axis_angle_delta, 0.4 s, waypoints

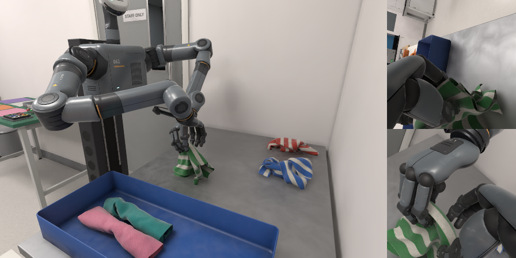R 516 -102 937, 0 2 -100, 1 100 2, 37, tips 16 20 123, 26 74 125, 6 74 125, -15 74 121. L 463 -72 900, 42 -26 -87, 53 85 0, 0, tips 18 -43 121, 25 -59 125, 6 -58 124, -13 -53 121. Base. Camera 885 -756 1260, -45 83 -32, 88 48 0

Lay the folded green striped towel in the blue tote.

right position: 2.3 -0.7 -1.1; rotation: 0.08 0.46 -0.89 8.5; gripper: 4.6; thumb: 0.1 -0.6 0.0; index: 0.0 0.5 0.0; middle: 0.0 0.5 0.0; ring: 0.0 0.6 0.0
left position: -0.3 0.1 0.2; rotation: 0.46 0.85 0.25 3.5; thumb: 0.3 -2.1 -1.0; index: -0.2 1.8 -0.7; middle: 0.0 0.8 -0.4; ring: 0.0 0.0 0.0
base: 0.0 0.0 0.0
